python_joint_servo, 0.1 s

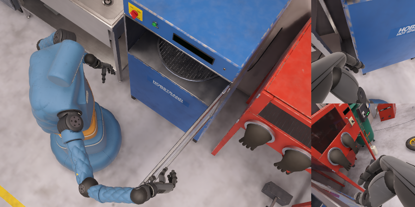R joints 57 80 -10 76 100 -81 56, 513 -562 1197, 34 78 -52, 77 -55 -32, 17, tips 17 28 124, 25 61 125, 6 62 125, -14 62 121. L joints -34 25 -11 138 0 -68 88, 261 217 709, 9 -54 -84, -62 -69 38, 93, tips 17 8 123, 29 -101 125, 6 -102 124, -18 -102 121. Torso joints 322. Camera 348 -823 2779, 9 36 -93, 99 -15 4
right.servo_j([0.986, 1.404, -0.174, 1.326, 1.745, -1.421, 0.985])
right.gripper.move(0.017)
right.move_thumb(0.017, 0.028, 0.124)
right.move_index(0.025, 0.061, 0.125)
right.move_middle(0.006, 0.062, 0.125)
right.move_ring(-0.014, 0.062, 0.121)
left.servo_j([-0.597, 0.428, -0.189, 2.407, 0.000, -1.191, 1.529])
left.gripper.move(0.093)
left.move_thumb(0.017, 0.008, 0.123)
left.move_index(0.029, -0.101, 0.125)
left.move_middle(0.006, -0.102, 0.124)
left.move_ring(-0.018, -0.102, 0.121)
torso.move(0.322)

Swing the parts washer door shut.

right.servo_j([0.973, 1.411, -0.170, 1.333, 1.780, -1.454, 0.984])
right.gripper.move(0.008)
right.move_thumb(0.017, 0.033, 0.124)
right.move_index(0.024, 0.054, 0.125)
right.move_middle(0.006, 0.057, 0.125)
right.move_ring(-0.014, 0.057, 0.121)
left.servo_j([-0.667, 0.438, -0.154, 2.406, 0.006, -1.150, 1.543])
left.move_thumb(0.017, 0.008, 0.124)
left.move_index(0.028, -0.102, 0.124)
left.move_middle(0.006, -0.103, 0.124)
